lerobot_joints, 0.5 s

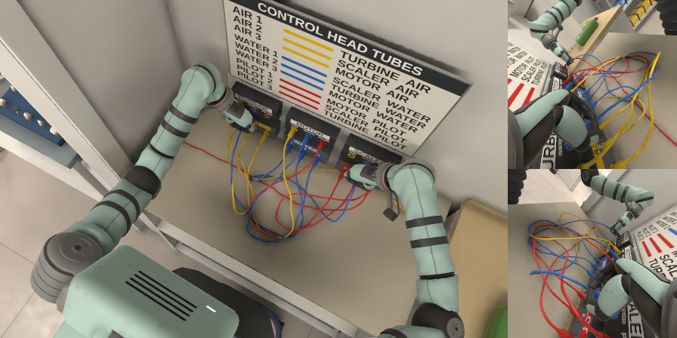R joints 58 48 -42 82 118 -84 -28, 541 -167 151, 10 -1 -100, 11 99 0, 0, tips 15 32 90, 16 44 92, 6 38 52. L joints 48 17 1 80 102 -130 -15, 543 160 150, 10 1 -100, -9 100 0, 0, tips 15 -32 90, 16 -44 92, 6 -37 53. Torso joints 318. Base. Camera 99 -122 1130, 34 19 -92, 47 -88 -1
{"right_j1.pos": 57.6, "right_j2.pos": 48.4, "right_j3.pos": -42.1, "right_j4.pos": 81.8, "right_j5.pos": 118.1, "right_j6.pos": -84.1, "right_j7.pos": -27.7, "right_grip.pos": 0, "right_thumb_x.pos": 14.5, "right_thumb_y.pos": 32.4, "right_thumb_z.pos": 90.0, "right_index_x.pos": 15.8, "right_index_y.pos": 44.4, "right_index_z.pos": 92.0, "right_middle_x.pos": 5.6, "right_middle_y.pos": 37.7, "right_middle_z.pos": 52.5, "left_j1.pos": 47.8, "left_j2.pos": 17.4, "left_j3.pos": 1.5, "left_j4.pos": 79.7, "left_j5.pos": 101.6, "left_j6.pos": -130.3, "left_j7.pos": -14.8, "left_grip.pos": 0, "left_thumb_x.pos": 15.0, "left_thumb_y.pos": -32.2, "left_thumb_z.pos": 90.3, "left_index_x.pos": 15.9, "left_index_y.pos": -43.7, "left_index_z.pos": 91.9, "left_middle_x.pos": 5.5, "left_middle_y.pos": -37.1, "left_middle_z.pos": 53.2, "t1.pos": 317.9, "forward.pos": 0.0, "left.pos": 0.0, "turn_left.pos": 0.0}

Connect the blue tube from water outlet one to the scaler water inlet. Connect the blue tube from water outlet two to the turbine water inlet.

{"right_j1.pos": 58.0, "right_j2.pos": 48.0, "right_j3.pos": -42.1, "right_j4.pos": 80.7, "right_j5.pos": 117.9, "right_j6.pos": -84.2, "right_j7.pos": -28.0, "right_grip.pos": 0, "right_thumb_x.pos": 18.3, "right_thumb_y.pos": 52.8, "right_thumb_z.pos": 75.3, "right_index_x.pos": 20.4, "right_index_y.pos": 24.4, "right_index_z.pos": 74.7, "right_middle_x.pos": 5.6, "right_middle_y.pos": 37.7, "right_middle_z.pos": 52.4, "left_j1.pos": 48.5, "left_j2.pos": 17.2, "left_j3.pos": 1.7, "left_j4.pos": 78.6, "left_j5.pos": 100.6, "left_j6.pos": -129.7, "left_j7.pos": -15.6, "left_grip.pos": 1, "left_thumb_x.pos": 17.8, "left_thumb_y.pos": -52.5, "left_thumb_z.pos": 75.1, "left_index_x.pos": 20.8, "left_index_y.pos": -24.0, "left_index_z.pos": 74.7, "left_middle_x.pos": 5.5, "left_middle_y.pos": -37.2, "left_middle_z.pos": 53.1, "t1.pos": 317.9, "forward.pos": 0.0, "left.pos": 0.0, "turn_left.pos": 0.0}
